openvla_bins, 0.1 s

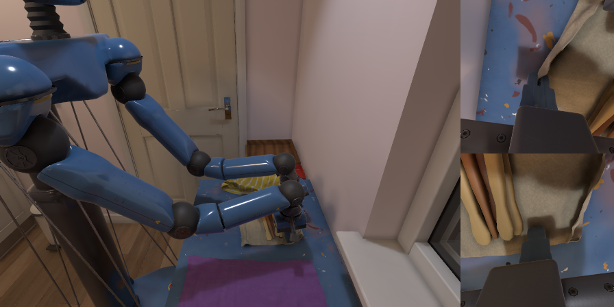R 202 291 834, 11 79 60, 99 -16 4, 0. L 260 213 915, 35 80 49, -93 36 7, 2. Base. Camera 1504, -5 -87 -48

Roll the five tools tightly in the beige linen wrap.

128 128 128 128 128 128 4 130 129 128 128 125 133 8 128 128 128
